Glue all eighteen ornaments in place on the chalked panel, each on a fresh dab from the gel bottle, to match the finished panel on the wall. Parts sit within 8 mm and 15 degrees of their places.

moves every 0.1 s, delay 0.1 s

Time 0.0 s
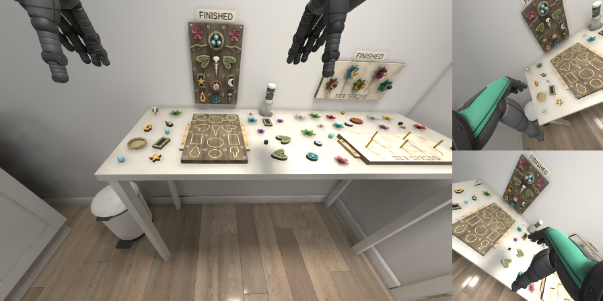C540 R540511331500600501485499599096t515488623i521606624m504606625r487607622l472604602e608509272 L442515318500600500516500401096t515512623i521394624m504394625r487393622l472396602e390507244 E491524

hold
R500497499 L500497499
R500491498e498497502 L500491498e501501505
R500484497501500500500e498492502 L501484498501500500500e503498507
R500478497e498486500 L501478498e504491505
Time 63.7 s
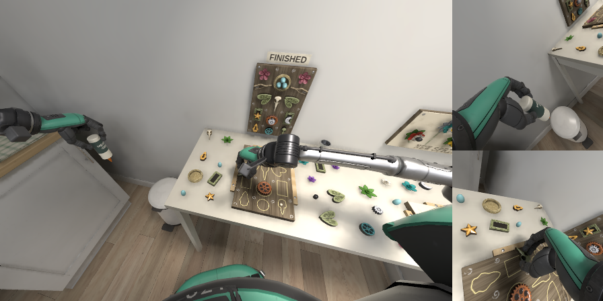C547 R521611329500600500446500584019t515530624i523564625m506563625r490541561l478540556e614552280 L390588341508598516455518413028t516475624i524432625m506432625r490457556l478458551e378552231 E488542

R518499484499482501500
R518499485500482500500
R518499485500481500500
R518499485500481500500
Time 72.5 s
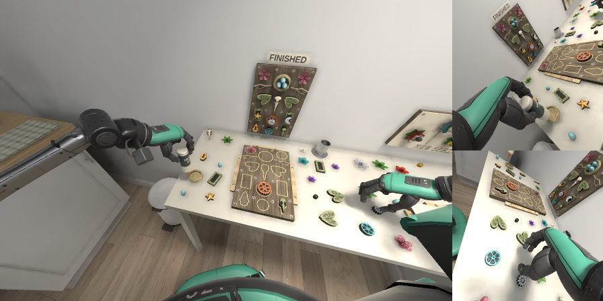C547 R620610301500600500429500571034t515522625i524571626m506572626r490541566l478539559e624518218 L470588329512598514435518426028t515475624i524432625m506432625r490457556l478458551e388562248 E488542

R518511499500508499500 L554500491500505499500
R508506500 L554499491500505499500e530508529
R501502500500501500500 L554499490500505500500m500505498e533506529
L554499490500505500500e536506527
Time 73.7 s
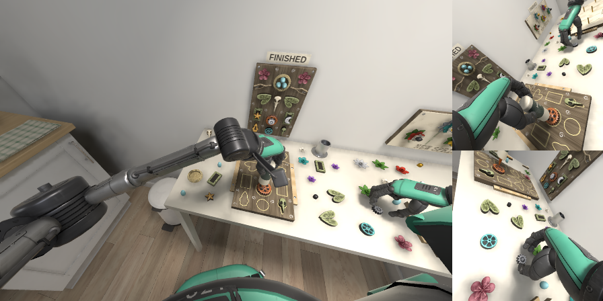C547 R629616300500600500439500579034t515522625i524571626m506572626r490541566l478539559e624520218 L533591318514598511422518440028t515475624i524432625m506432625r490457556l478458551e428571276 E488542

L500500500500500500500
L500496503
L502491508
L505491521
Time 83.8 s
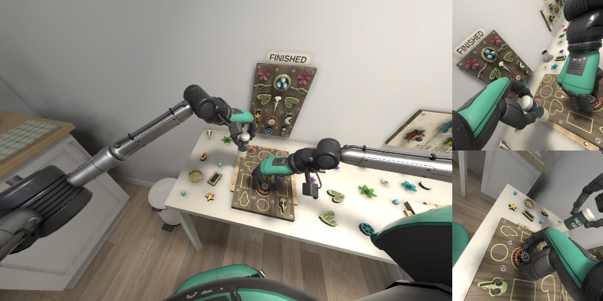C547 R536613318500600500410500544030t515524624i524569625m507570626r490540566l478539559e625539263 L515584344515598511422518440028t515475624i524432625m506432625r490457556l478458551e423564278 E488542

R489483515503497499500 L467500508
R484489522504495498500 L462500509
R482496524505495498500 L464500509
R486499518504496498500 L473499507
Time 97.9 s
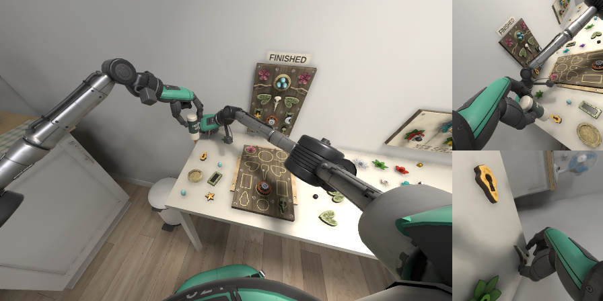C547 R481621398497582557400500494022t515521624i515573625m506544575r490540566l478539559e551566306 L472573353515598511422518440028t515475624i524432625m506432625r490457556l478458551e403558269 E488542

hold
hold
hold
hold
hold
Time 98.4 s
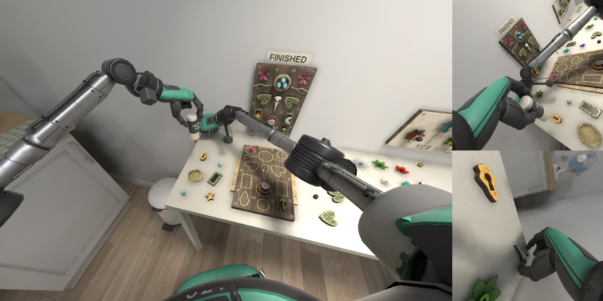C547 R481621398497582557400500494023t515520625i515573625m506544575r490540566l478539559e551566306 L472573353515598511422518440028t515475624i524432625m506432625r490457556l478458551e403558269 E488542

hold
R501500499500499501500
R501499499t500504500i500498500 Lt501491498
R501499499500499500500t500510500i499493500
Rt500513500i500489500
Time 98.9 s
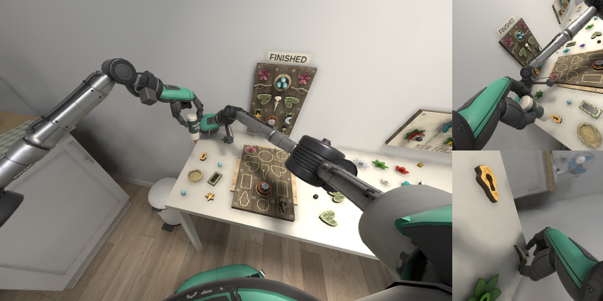C547 R481621398495582557400500493020t515523625i515572625m506544575r490540566l478539559e552567305 L472573353515598511422518440028t515475624i524432625m506432625r490457556l478458551e403558269 E488542

Rt500512500i500488500
Rt501502499i501498499m500500499r500500499
Rt501503498i501497498m500500497r500500497l501500498
Rt501505498i501495498
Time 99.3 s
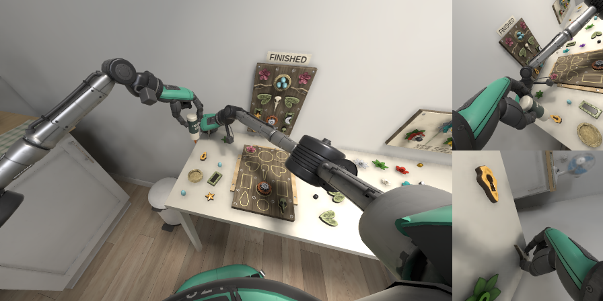C547 R481621398495582557400500492008t515531624i516565625m506544573r490540565l479539559e552566305 L472573353515598511422518440028t515475624i524432625m506432625r490457556l478458551e403558269 E488542

Rt500507499i500494500m500500497r500500497l500500497
Rm500500497r500500497
Rm500500497l500501498
Rt501505499i501494498r500501498
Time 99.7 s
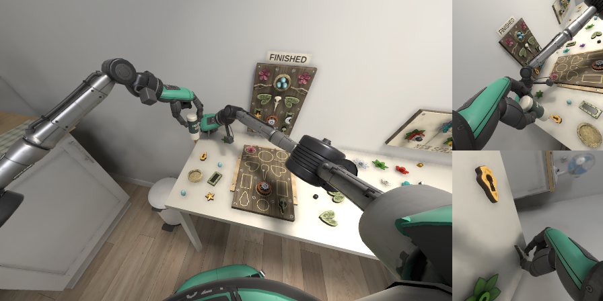C547 R481621398495582557400500492006t514533624i515564626m507544570r490540562l478539556e552567306 L472573353515598511422518440028t515475624i524432625m506432625r490457556l478458551e403558269 E488542

R500501500
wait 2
R500493500
R502485498
R510476490500501500500i500498500
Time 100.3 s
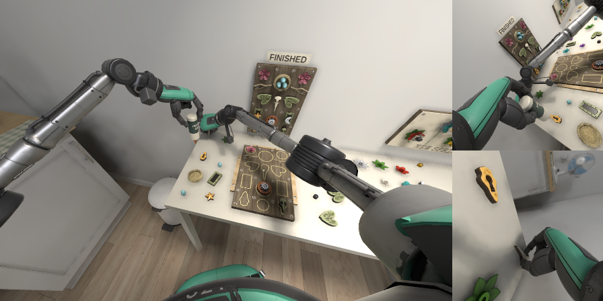C547 R481620398495582557400500492002t515535624i516560625m507544569r490541561l479540555e552566306 L472573353515598511422518440028t515475624i524432625m506432625r490457556l478458551e403558269 E488542

R521474479500503500500
R530481470500504500500t500498501i500502501m500500506r500499506l500499505
R522492477500503500500
R508499491t500502500i500498500m500500502r500500502l500499502
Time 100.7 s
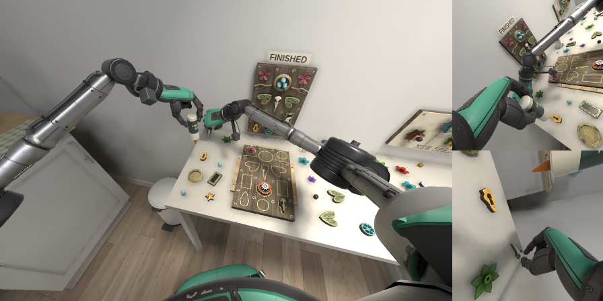C547 R489610390498582558400500496000t515537624i516559625m507543570r490541562l479540556e570567304 L472573353515598511422518440028t515475624i524432625m506432625r490457556l478458551e403558269 E488542

Rt500501500i500498500m500500501r500500501l500500501
Rt500503499r499500500l501500500
Rt500499500i500501500r500500501
Rt500501500i500499500
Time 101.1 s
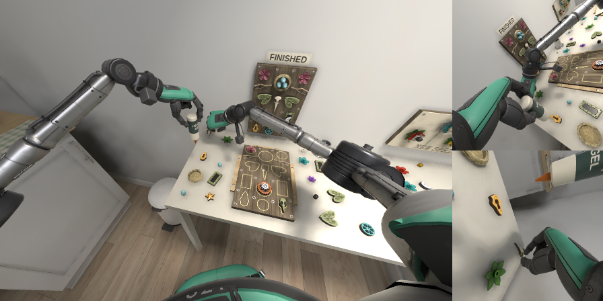C547 R491610388498582558400500497000t515538624i516558625m507543574r490540566l479539559e574567302 L472573353515598511422518440028t515475624i524432625m506432625r490457556l478458551e403558268 E488542

Rt500502499i500497499m500500498r500500498l500500498
Rt500503499m500500497r500500497
Rm500500497l500500497
Rm500500497r500500497
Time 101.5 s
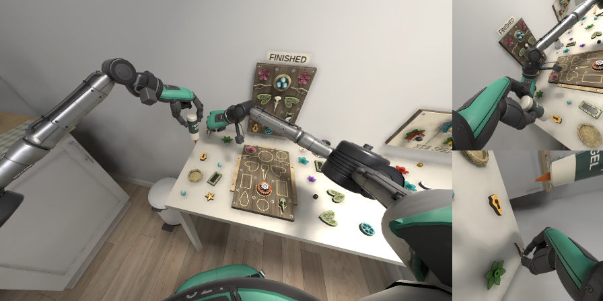C547 R491610388498582558400500497000t516540623i516555624m507544572r490540564l479539558e573567303 L472573353515598511422518440028t515475624i524432625m506432625r490457556l478458551e403558269 E488542

Rm500500497r500501498l500501498
hold
Rr500501499
hold
R500495500
R499489501
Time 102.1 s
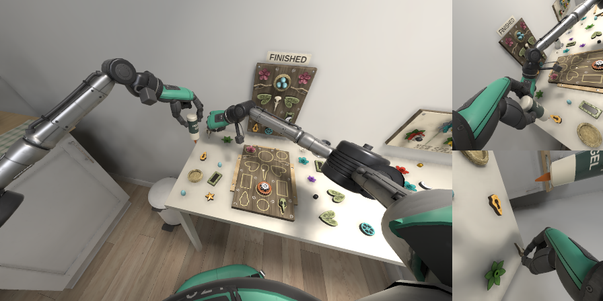C547 R491610388498582558400500497000t515540623i516555624m507544569r490541561l479540555e573567303 L472573353515598511422518440028t515475624i524432625m506432625r490457556l478458551e403558269 E488542

R492487509t500497501i500503501
R481490519500499500500t500489501i499510501m500500502r500500502l500500502
R477503524500498500500t500483501i499516501m500499504r500498503
R479520522500498500500t500484501i499514501r500498504
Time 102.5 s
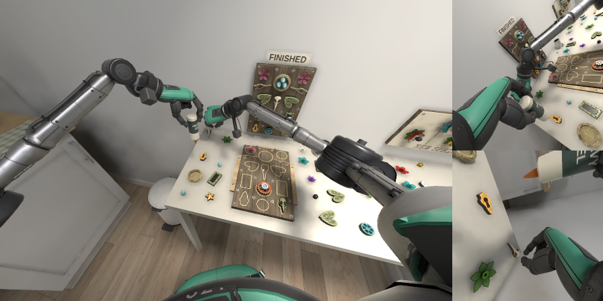C547 R487606392498582558400500497000t515536624i516559625m507544569r490541561l478540556e567565305 L472573353515598511422518440028t515475624i524432625m506432625r490457556l478458551e403558269 E488542

R486525515500498500500m499500502l500500502
R493519508m499501502
R498510503r500501501l501499502
R500504500
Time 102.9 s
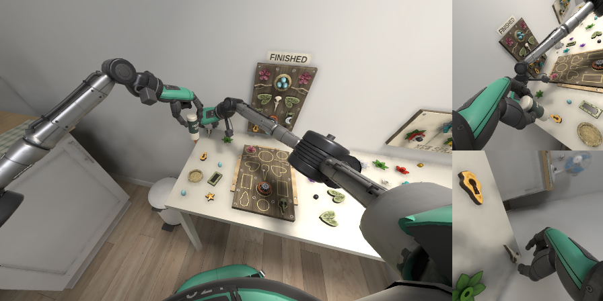C547 R481614399496582557400500494022t515521625i515572626m506543573r490539565l478540558e552564306 L472573353515598511422518440028t515475624i524432625m506432625r490457556l478458551e403558268 E488542

Rl500499501
hold
hold
hold
hold
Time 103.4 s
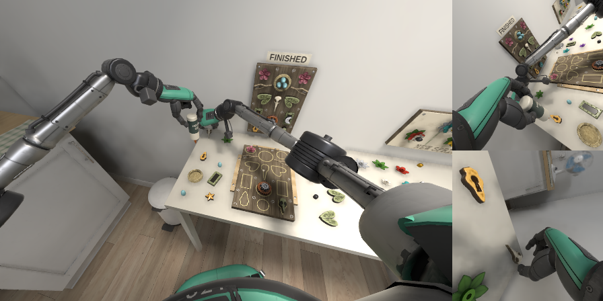C547 R480616399496582557400500494023t515520625i515573626m506544574r491540566l478539560e551565306 L472573353515598511422518440028t515475624i524432625m506432625r490457556l478458551e403558269 E488542

hold
R500502500
R499504500
R499504500500499500500
R499504500
R500505500
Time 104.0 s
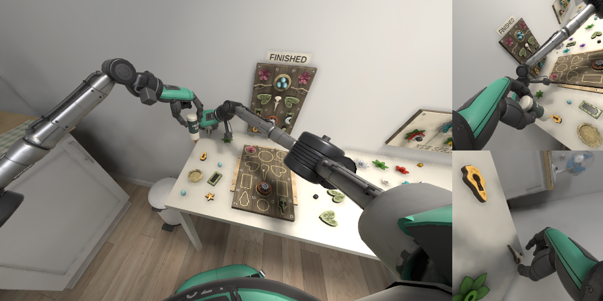C547 R480617399496582557400500493023t515520625i515573626m506544574r491540566l478539560e550565306 L472573353515598511422518440028t515475624i524432625m506432625r490457556l478458551e403558269 E488542

R500506500
R501506500
R500505499
R500505499
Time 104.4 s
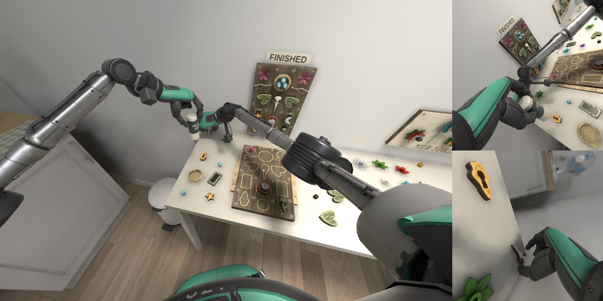C547 R480620399496582557400500493023t515520625i515573626m506544574r491540566l478539560e549565306 L472573353515598511422518440028t515475624i524432625m506432625r490457556l478458551e403558269 E488542

R500505500
R500505500
R500499500
Rt501501500
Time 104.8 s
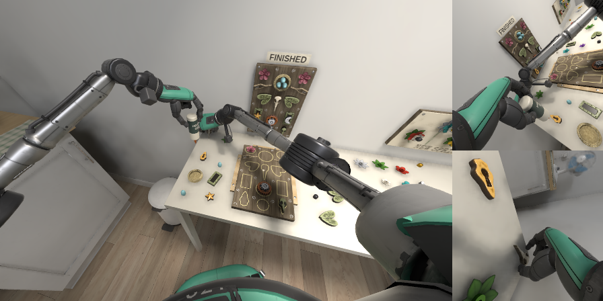C547 R480621399496582557400500493023t514520625i515573626m506544574r491540566l478539560e548566306 L472573353515598511422518440028t515475624i524432625m506432625r490457556l478458551e403558269 E488542

hold
hold
hold
R500500499
hold
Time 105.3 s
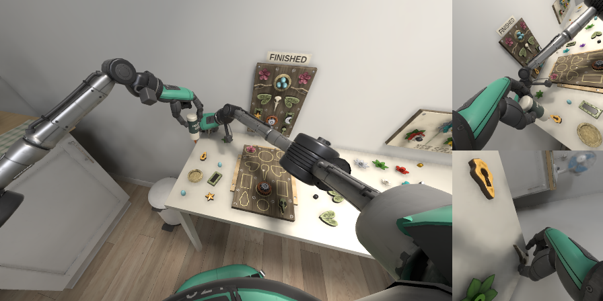C547 R480621399496582557400500493022t515521625i515573626m506544574r491540566l478539560e548566306 L472573353515598511422518440028t515475624i524432625m506432625r490457556l478458551e403558269 E488542

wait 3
R500499499500499500500
R500499499501498500500t500503500i500496500
Rt500509500i500490500
Rt500512500i500486500
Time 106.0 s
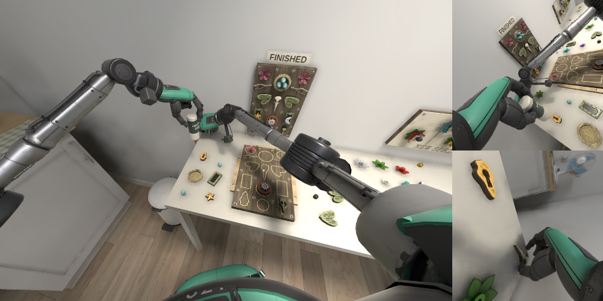C547 R480621399495582557400500491021t515521625i515572626m506544574r491540566l478539560e548566306 L472573353515598511422518440028t515475624i524432625m506432625r490457556l478458551e403558269 E488542

Rt500512500i500492500
Rt500501499i500496499
Rt501503498i501493497m500500499r499500499l501500499
Rm500500497r500500497l501500497
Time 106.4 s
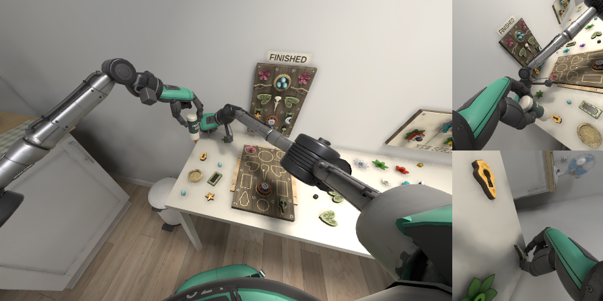C547 R480621399495582558400500491009t514529625i515564627m506544574r491540566l478539560e549566306 L472573353515598511422518440028t515475624i524432625m506432625r490457556l478458551e403558269 E488542

Rt501507499i501493499r500500497
Rm500500497r500500497l500500498
hold
Rm500500497r500501498l500501498
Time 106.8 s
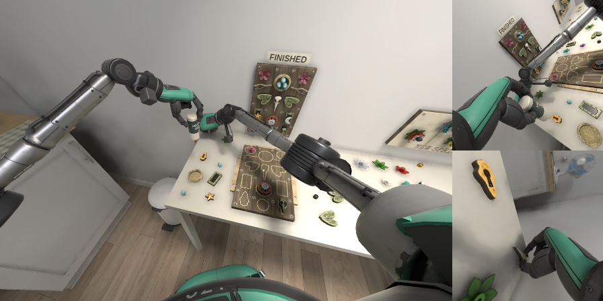C547 R480621399495582558400500491009t515528625i515562626m506544571r490540563l479539557e549566306 L472573353515598511422518440028t515475624i524432625m506432625r490457556l478458551e403558269 E488542

hold
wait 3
R501501499
hold
hold
